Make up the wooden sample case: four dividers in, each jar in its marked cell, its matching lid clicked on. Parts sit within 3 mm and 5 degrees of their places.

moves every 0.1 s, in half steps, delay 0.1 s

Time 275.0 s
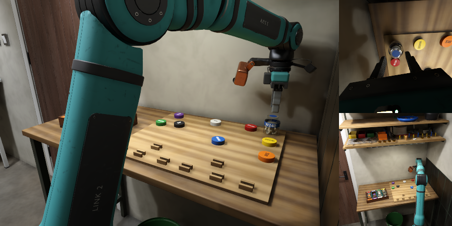C518 R590560430500600500464500407052

hold
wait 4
R497508497498502500500
R495522497
R496534499
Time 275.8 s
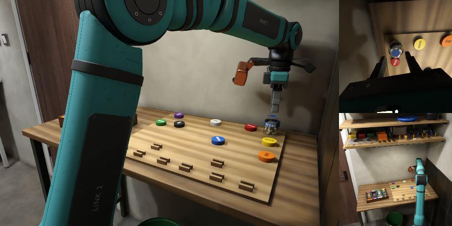C518 R590560430500600500464500407052

R498536499
R498530499
R498522499
hold
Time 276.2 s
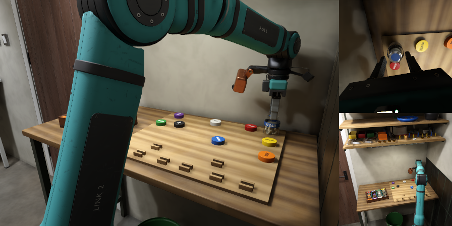C518 R589567430500600499463499407052

R498502499
hold
R498498499500500500460
R498498500500500500460
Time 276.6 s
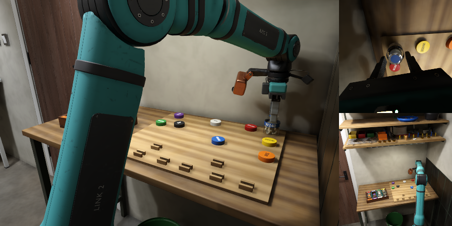C518 R589568430500600499463500407052

R498496500500500500460
R498498499500500500490
R498498499500500500490
R498498499500500500490
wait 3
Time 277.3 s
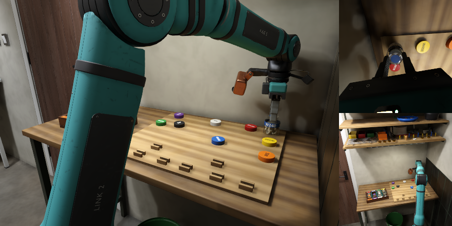C518 R589568430500600500463499407035

hold
R498478499
R496454499
R492420500
R481400505
R451404512
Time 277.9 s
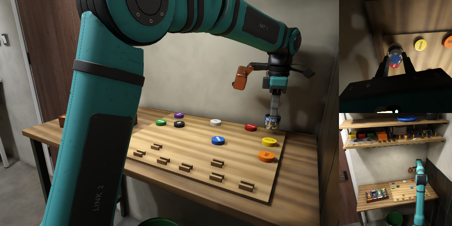C518 R589561430500600500463499407035

R419422520
R393450527
R382472530
R378488531
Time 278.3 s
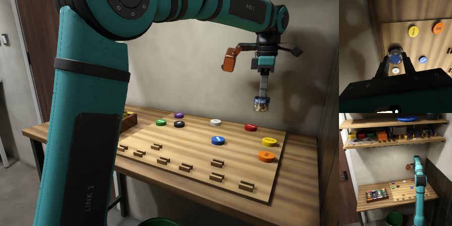C518 R577547433500600499463499407035

R376494531
R374498533
R374498533
R376498533
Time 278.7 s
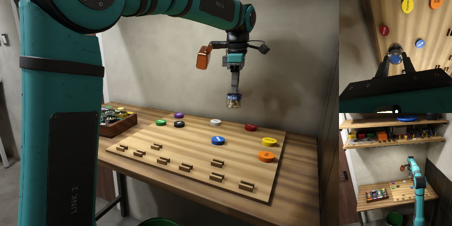C518 R554545439500600499463499407035

R376496531
R376498531
R376498531
R376498533
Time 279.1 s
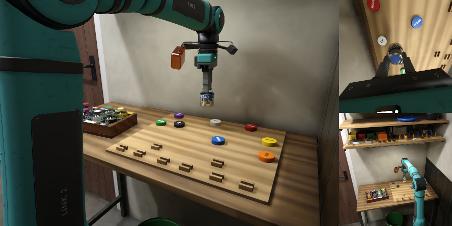C518 R531545445500600499463499407035

R376498533
R376498533
R378498532
R378498532
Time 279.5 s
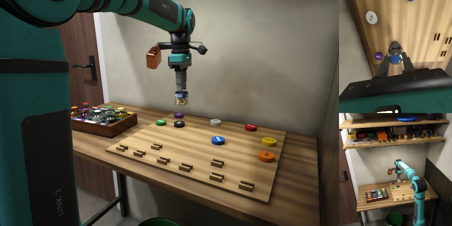C518 R508545452501600499463499407035

R378498531
R376498531
R376498533
R376498533
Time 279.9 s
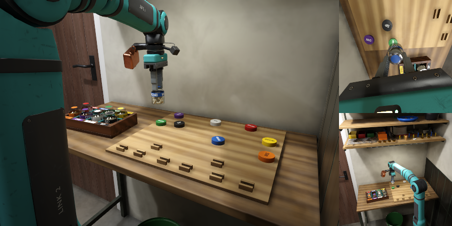C518 R486545458501600499463499407035

R378498532
R378498532
R378498532
R378498532
